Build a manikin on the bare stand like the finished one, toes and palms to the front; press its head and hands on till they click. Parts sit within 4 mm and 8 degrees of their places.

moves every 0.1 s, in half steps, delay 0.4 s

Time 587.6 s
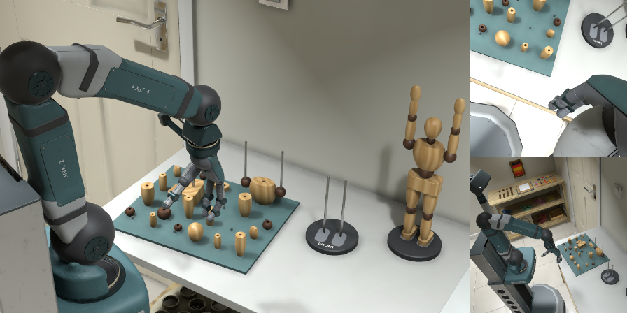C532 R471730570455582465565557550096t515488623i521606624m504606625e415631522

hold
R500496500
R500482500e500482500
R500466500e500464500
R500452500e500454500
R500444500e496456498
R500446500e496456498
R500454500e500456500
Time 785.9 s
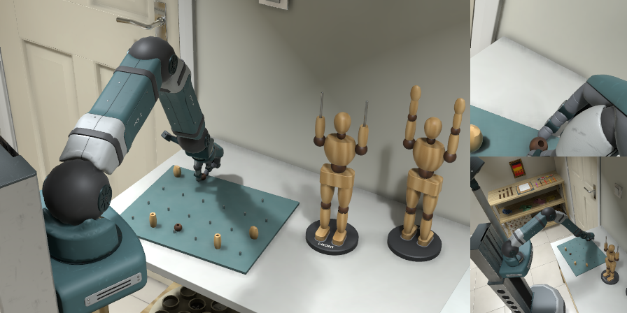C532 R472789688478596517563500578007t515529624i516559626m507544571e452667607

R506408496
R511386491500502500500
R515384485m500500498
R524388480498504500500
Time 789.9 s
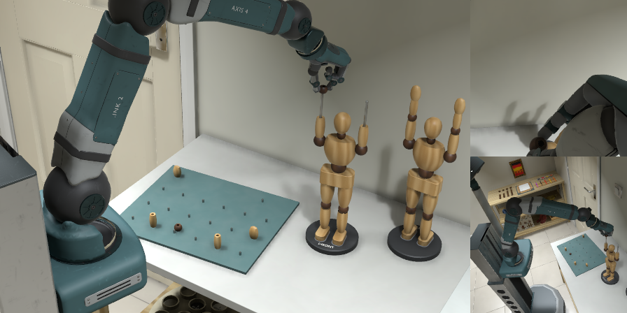C532 R542693632491596526595500532007t515530625i516559626m507544565e455616553

R500516500
R500534500
R500552500
R500558500
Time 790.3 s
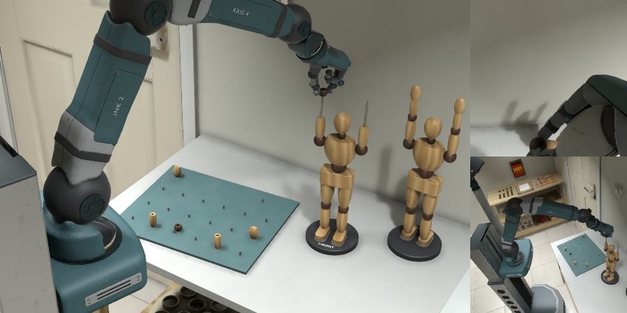C532 R542695632491596526595500532007t515530625i516559626m507544565e455616554

R500550500
R500536500
R500520500
hold
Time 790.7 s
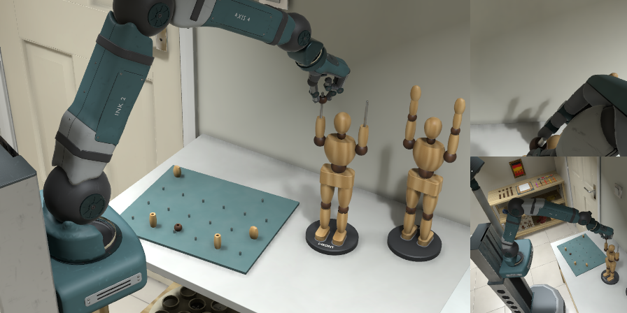C532 R542701632491596526595500532007t515530625i516559626m507544565e457617555

hold
R500498500t501506499i501494498
R500490500t500502500i500498500
R498458500500498500500t500499500i500501500
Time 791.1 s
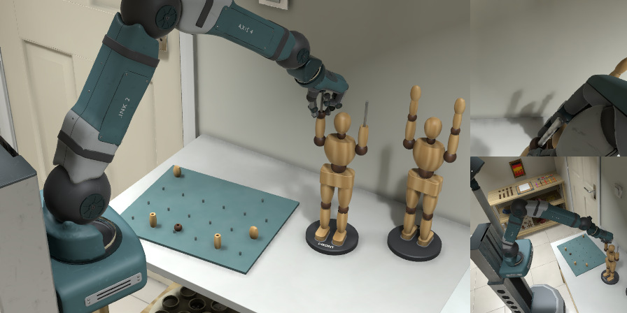C532 R542709632491596526595500532007t515530625i516559626m507544565e459619557

R492424499498496498500t500497500i500503500
R474408500496488494500t500495499i499505499
R456416503493480491500t500490499i499513499m500499504
R442450504489472487500t500495500i500511500m500499505
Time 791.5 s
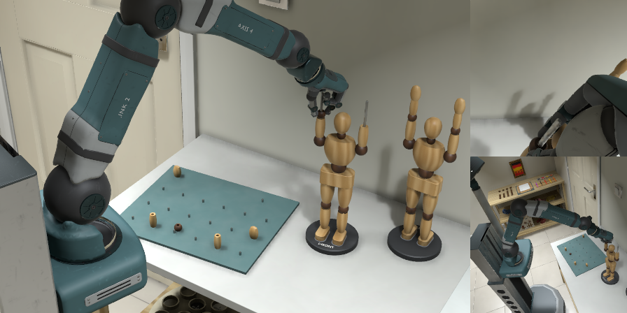C532 R542707632491596526595500532008t515529625i515560626m507544565e459619557

R434488503487468485500i500506500m500500504
R430522503487466485500m499500506
R427540504487466485500
R427552504489466485500
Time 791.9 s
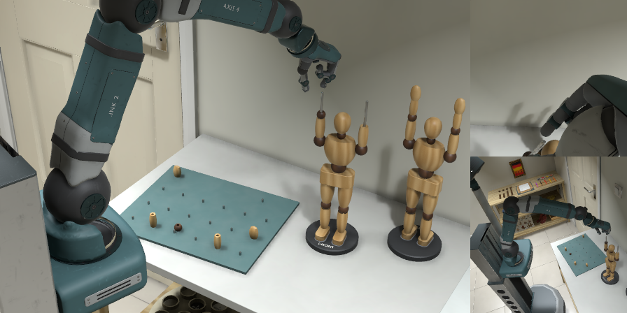C532 R536690632494597521591497541019t515522624i515569626m507543567e452615552

R427562504489466485500
R429566505489466485500
R429570505489466483500
R430572503489466483500
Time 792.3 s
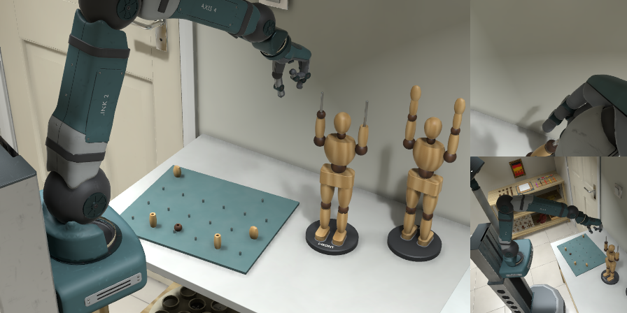C532 R522695632501599512578492563021t515521625i515572626m506543573e444612548

R430570501491466483500
R430570503491466483500
R430570503491466483500
R432570503491466483500
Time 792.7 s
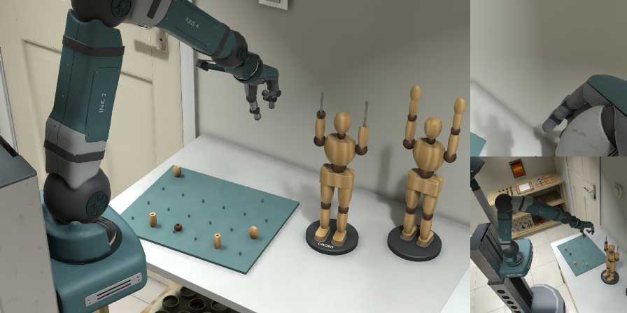C532 R508709632511599505559489580021t515521625i515572626m506543573e441611548

R432568501491466483500
R432570501493466483500
R432570501493466483500
R432572501493466483500
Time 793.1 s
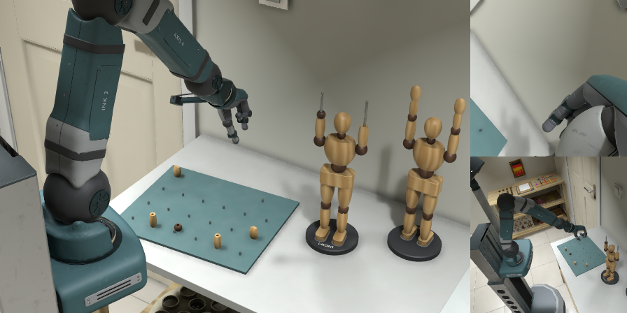C532 R495724632523597503536489593021t515521625i515572626m506543573e441612551

R434574501495466484500
R434580499495466484500
R436586499495466484500
R438592499495466484500
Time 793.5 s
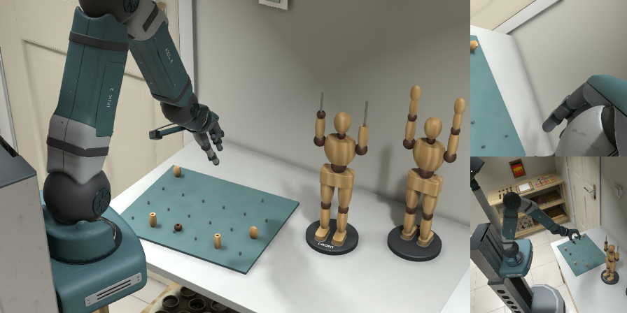C532 R482738632534594504511491599021t515521625i515572626m506543573e442614559

R440598497497468484500
R446604498499472486500
R456604499499476488500
R470594500499484492500
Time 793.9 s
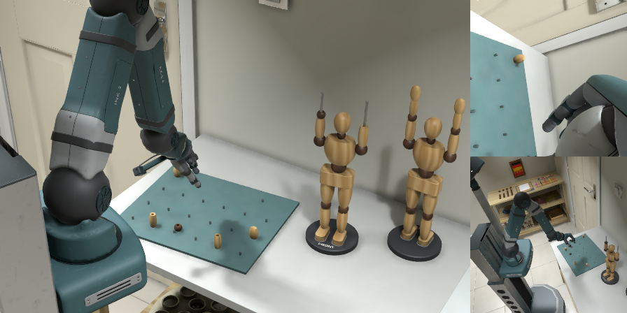C532 R469755632544589510486496599021t515521625i515572626m506543573e444622573

R482578499500492496500
R490546499
R496516500500498500500
hold
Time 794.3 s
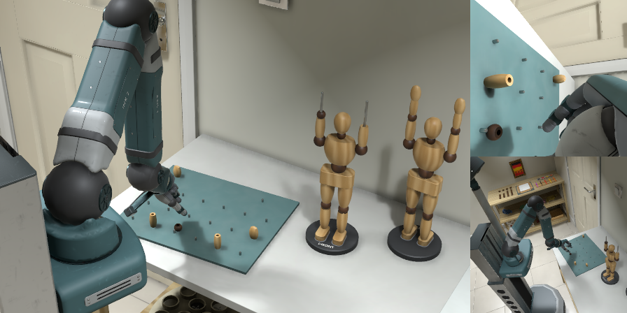C532 R460776632551584518468500595021t515521625i515572626m506543573e445639593

hold
R498512500t500506500i500494500
R498522500
R500524500t500506500i500493500
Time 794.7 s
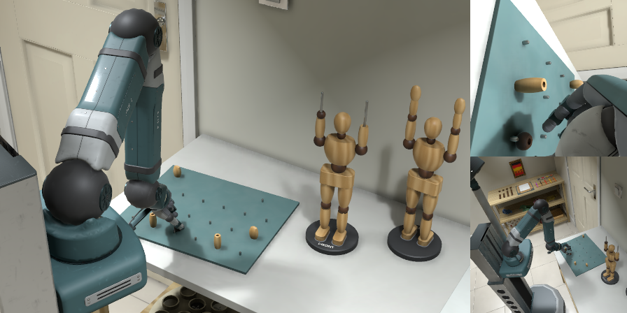C532 R458784632552584519465500594021t515521625i515572626m506543573e446650601

R500520500t500505500i500493500
R500512500t500505500i501493500
Rt500505500i501493500
Rt500501499i500497499
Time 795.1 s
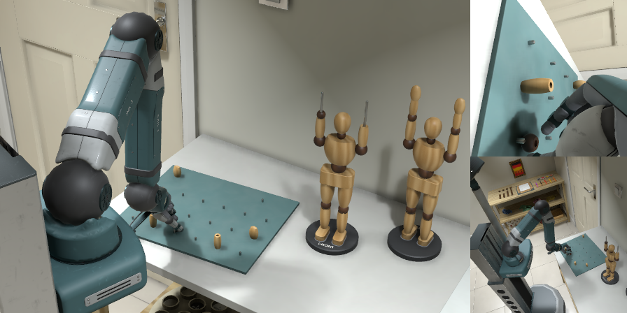C532 R458787632551584519465500594014t515526625i515567626m506543573e446652602

Rt500505498i500494498
Rt501507498i501492497m500500497
Rt501508498i501493498
Rm500500497
Rm500500497
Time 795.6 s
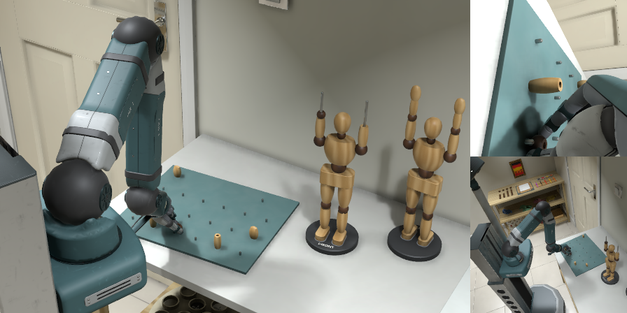C532 R458789632551584519465500594008t515530625i516561626m506543574e446655604

R500498500m500500497
R500492500
R502480500m500500497
R508446499500502500500
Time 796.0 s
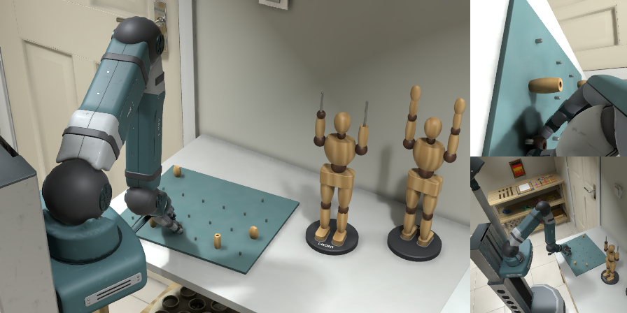C532 R458789632551584519465500594007t515530624i516560626m506543571e446655604

R518412499500506500500
R532394498500510500500m500501498
R544394497500512500500
R556398496500514500500
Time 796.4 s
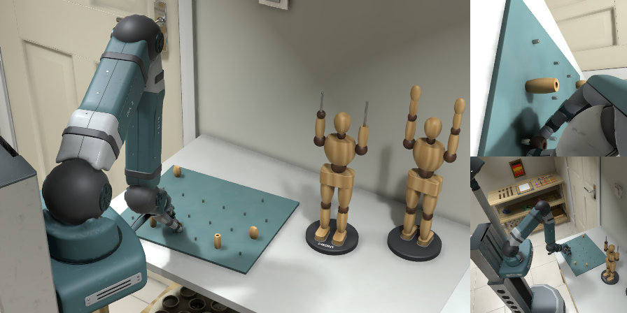C532 R458787632551584519465500594007t515530624i515560626m506544568e446653603

R565400495500516500500
R571404493500518500500
R575408494500518500500
R577412496498518500500
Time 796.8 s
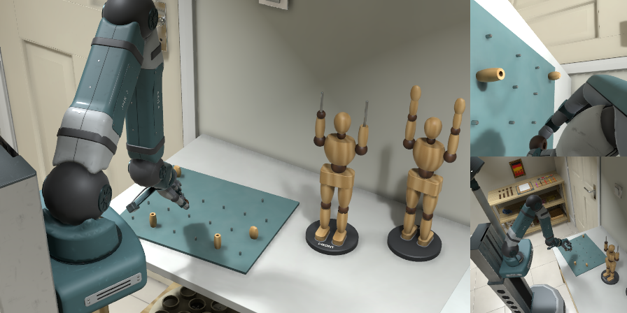C532 R464768632552584516470500596007t515530624i515560626m506545565e445634588

R579414494498518500500
R583414492500518498500
R585416493500518498500
R587416493500518498500
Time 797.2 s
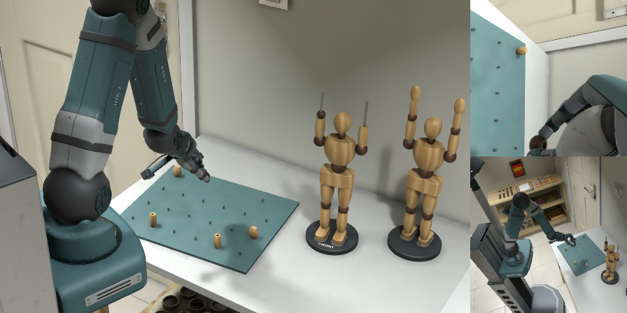C532 R477748631553584510482500598007t515530624i515560626m506545565e444619569

R587418493500518500500
R587418493500516500500
R587420493500516498500
R591422491500516498500
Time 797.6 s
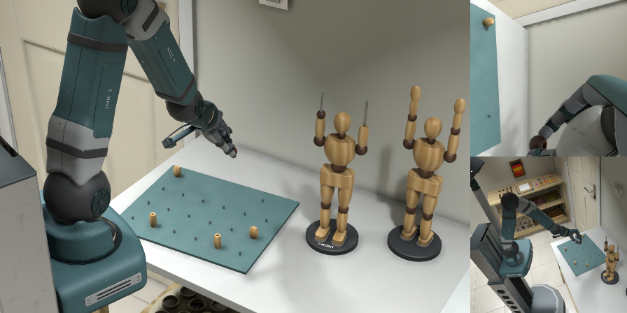C532 R493730629554584503494500600007t515530624i515560626m506545565e442613555

R591424491500516500500
R593424491500514500500
R595428491500514498500
R599434492500514498500
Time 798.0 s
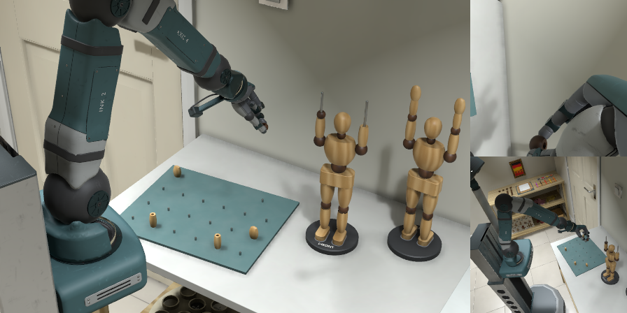C532 R511713628554584497506500600007t515530624i515560626m506545565e440611548

R601442490500514500500
R607456490500514500500
R611474489500514500500
R607494490500512498500
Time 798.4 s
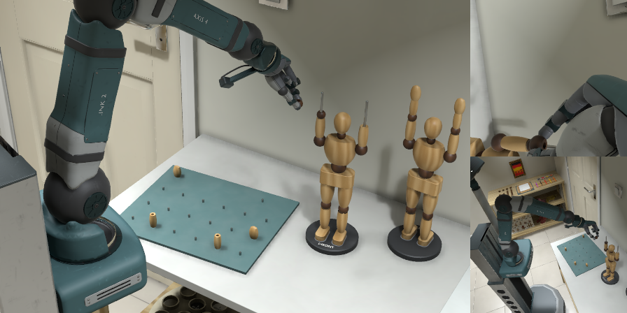C532 R529697626554584491517500599007t515530624i515560626m506545565e443611547

R593506491500510498500
R559514493500506498500
R522516496
R502510498
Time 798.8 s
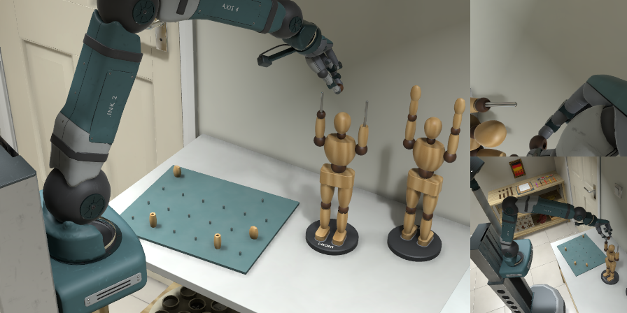C532 R551688624552584485527500596007t515530624i515560626m506545565e453615552

hold
hold
hold
R496504500
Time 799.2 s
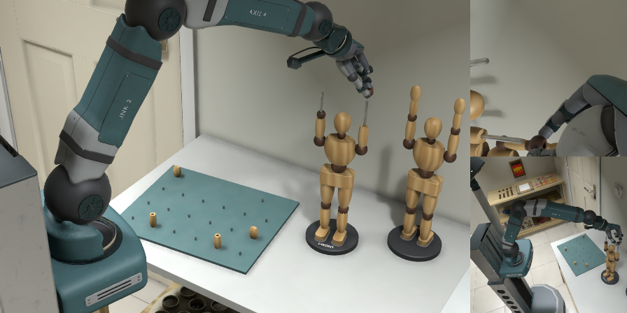C532 R564690623552584482532500595007t515530624i515560626m506545565e461619555

R494510502
R496512502
R500512502
R504510502
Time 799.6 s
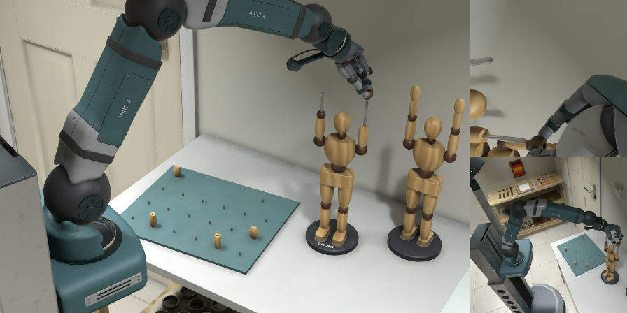C532 R564690623552584482532500595007t515530624i515560626m506545565e461619555

R506510502
R504510500
R500510500
R498506500
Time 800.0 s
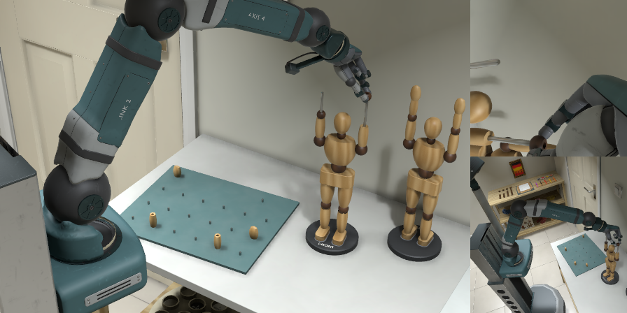C532 R563693623552584483532500595007t515530624i515560626m506545565e461619555

hold
R500500500
hold
R500502500
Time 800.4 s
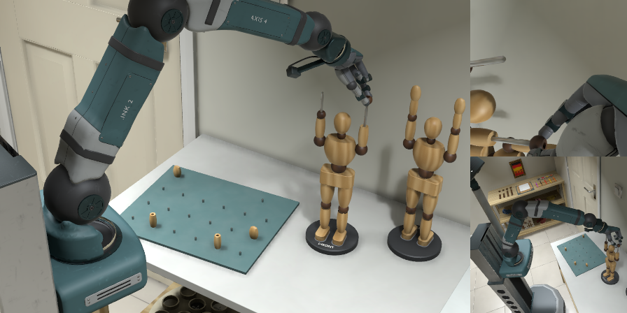C532 R564695623552584482532500595007t515530624i515560626m506545565e462620556

R500516500
R498534498
R498550498
R500558500
R500552500
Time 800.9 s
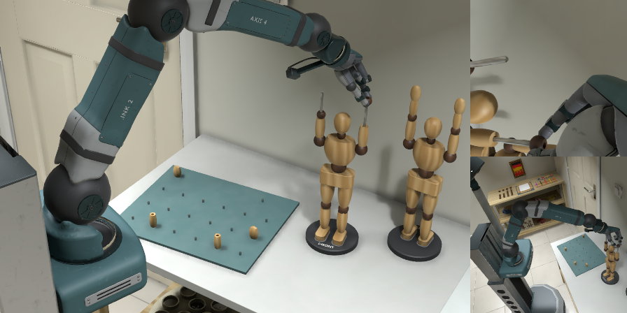C532 R564695624552584482532500595007t515530624i515560626m506545565e462620556

R500536500
R498518500
R500506500
hold
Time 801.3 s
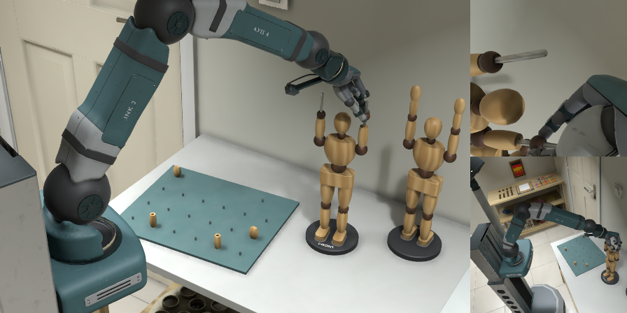C532 R563706623552584482532500595007t515530624i515560626m506545565e464622558

hold
R500498500t501505499i501495499
R498490500t500502500i500498500
R496460500502502502500t500499500i500501500
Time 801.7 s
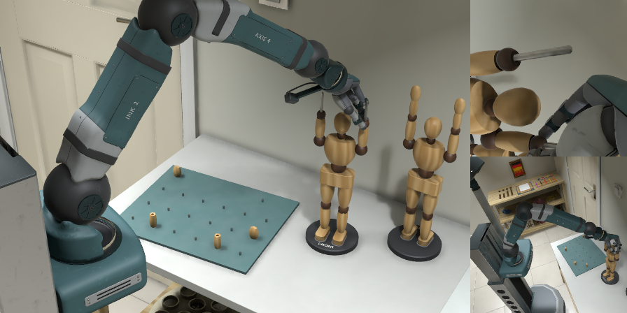C532 R563709623552584482532500595007t515530624i515560626m506545565e466623559

R490426499504504502500t500497500i500503500
R472406496508506507500t500495500i500505500
R454408494511510511500t500493500i500510500m500500502
R434434493517516517500t500495500i500507500
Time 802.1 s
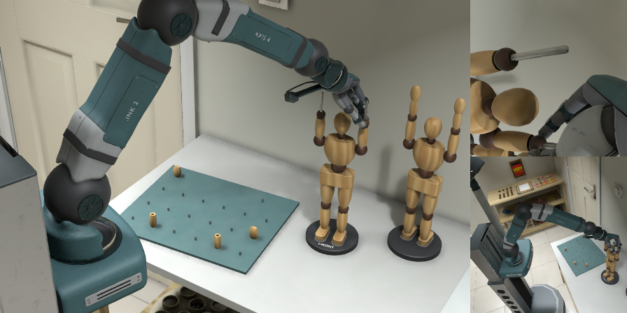C532 R563708623552584482532500595008t515530625i515561626m506545565e466623558

R421470490518520521500m500498505
R413508487520522524500m500499504
R411536489520522524500
R414558491520522524500m500500502
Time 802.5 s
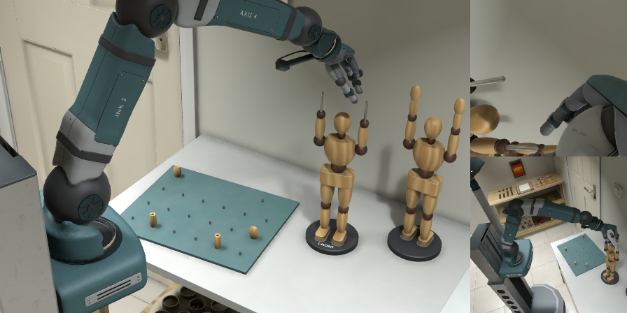C532 R556690623546587485538496593018t515524624i516568626m506545566e458617554

R418572492518520521500m500500502
R425582490516518521500m500500502
R429586490515518519500m500500502
R432588493515516519500m500500502
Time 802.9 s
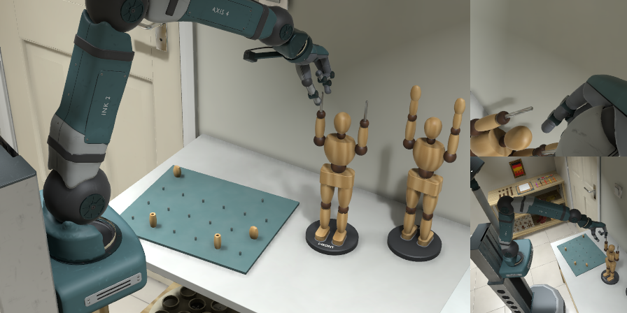C532 R538693621530595493553490584020t515523624i516571626m506543570e447612547

R434590493513516517500m500500502
R436594493513514517500
R436596493511514517500
R436594493511514517500
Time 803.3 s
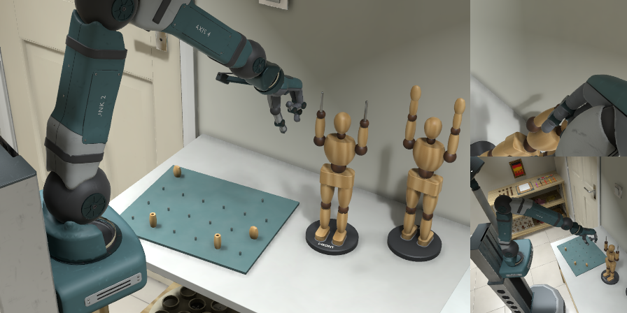C532 R522710619516599501565489575020t515522624i516571626m506543573e443611546

R436594493511514517500
R440596493511512517500
R442598494509512515500
R444598494509512515500
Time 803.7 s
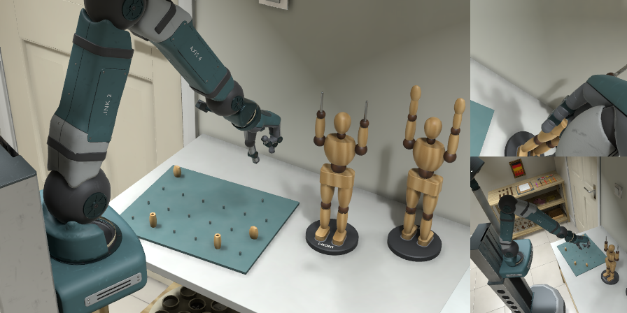C532 R508730618504599509574491567020t515522624i516571626m506543574e446612550

R446598494509510515500
R450602494507510513500
R456604497507508511500
R468594498505506508500
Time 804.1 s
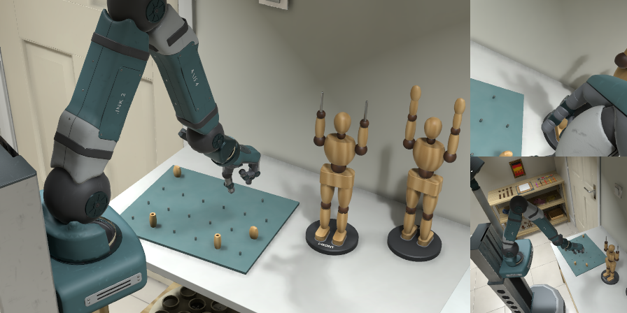C532 R496750616494598516580495559020t515522624i516571626m506543574e453618560

R480578498
R490546499502502502500
hold
R500500500500500500500
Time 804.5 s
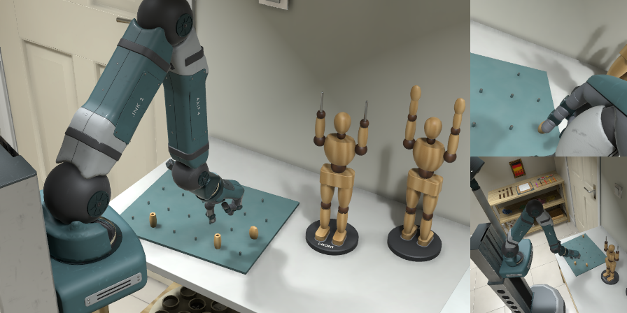C532 R486771616487597522584499554020t515522624i516571626m506543574e463631576

hold
R502502500t500505500i499493499
R502518500
R502534500t500505500i500493500
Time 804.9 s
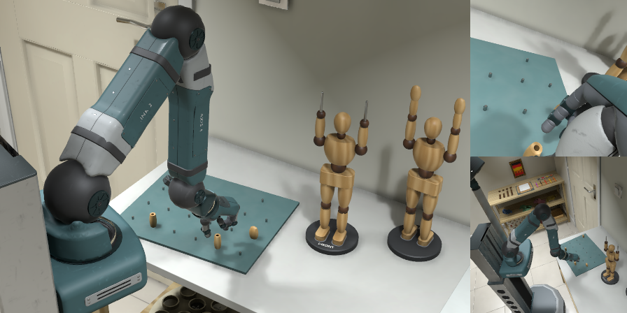C532 R484779616485596524585500553020t515522624i516571626m506543574e468641584

R502540500t500505500i501495500
R500534498t500504500i501495500
R500520498t500504500i501494500
Rt500504500i500495500
